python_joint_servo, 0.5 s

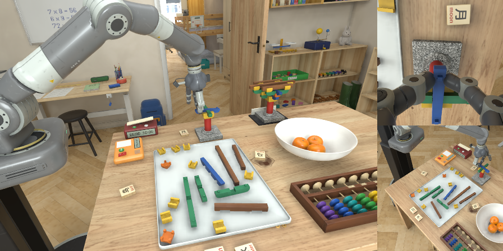R joints 17 51 44 78 -57 71 -63, 723 115 154, 8 3 -100, 26 97 4, 10, tips 0 -19 175, 30 102 174, 0 14 178, -30 97 176. Torso joints 713. Base. Camera 276 -743 552, 37 81 -45, 89 -44 -7
arm.servo_j([0.291, 0.899, 0.763, 1.361, -1.003, 1.242, -1.093])
arm.gripper.move(0.010)
arm.move_thumb(0.000, -0.019, 0.175)
arm.move_index(0.030, 0.102, 0.174)
arm.move_middle(0.000, 0.014, 0.178)
arm.move_ring(-0.030, 0.097, 0.176)
torso.move(0.713)
base.move(0.000, 0.000, 0.000)

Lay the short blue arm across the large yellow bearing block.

arm.servo_j([0.289, 0.915, 0.761, 1.346, -0.998, 1.254, -1.108])
arm.gripper.move(0.018)
arm.move_thumb(0.000, -0.022, 0.175)
arm.move_index(0.030, 0.103, 0.174)
arm.move_middle(0.000, 0.019, 0.178)
